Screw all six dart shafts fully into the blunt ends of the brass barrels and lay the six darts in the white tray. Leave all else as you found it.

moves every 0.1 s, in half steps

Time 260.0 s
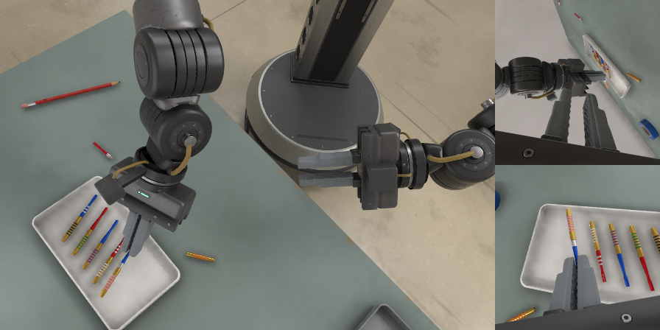C564 R476652281470577443411500546003e480586379 L535627305403525499519571432016e651607350

R501508502
R501518502
R500526500500500497500
R500526500
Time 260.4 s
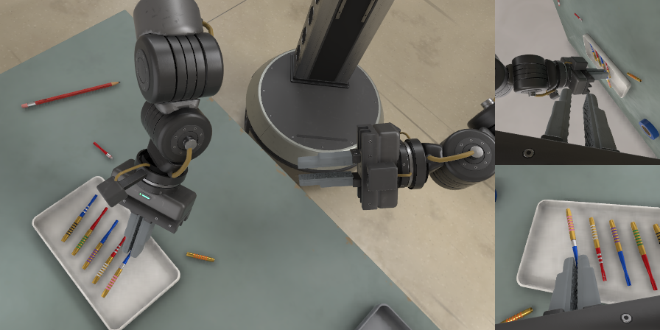C564 R476654281471577443411500546003e480588378 L535627305403525499519570432016e651607350

R500520500
R501516502 L500498500500498500500
R501512502
R500506500500500500513
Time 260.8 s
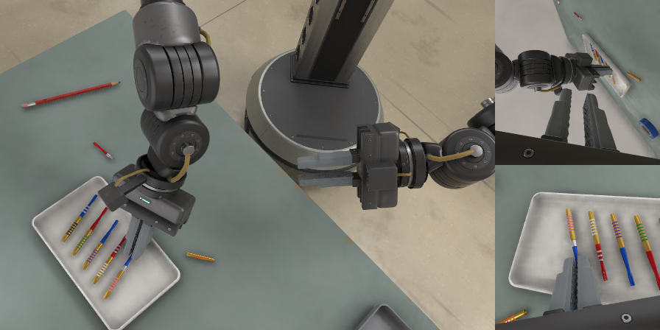C564 R476658281471577444411501546003e479590378 L535627305403525498520570432016e651607350

R500502500
hold
L501500502
hold
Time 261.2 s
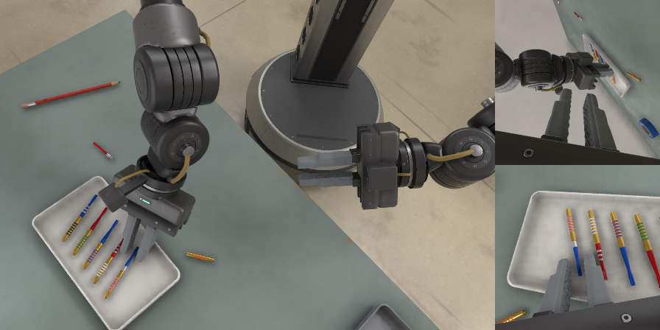C564 R476658281471577444411501546016e479590378 L535627305403525498520570432016e651607350

hold
hold
R502476499498490501500 L500500500540490501500
R503452498498478501500e484472522 L500500500580480501500
R508440497496456498500e465470540 L498500501604474501500
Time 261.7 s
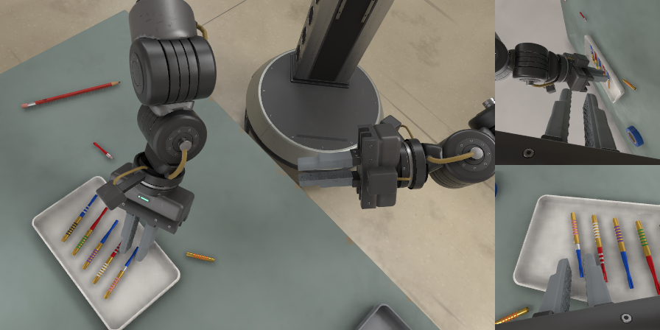C564 R476654281475577441408500540016e478588380 L535627305403525498523585452016e650608350

R513450498496438498500 L500498503604474501500
R517458500493424497500 L500498500607472501500
R523468501493418497500 L500500500607472501500
R530480503492418496500 L502500499607472501500
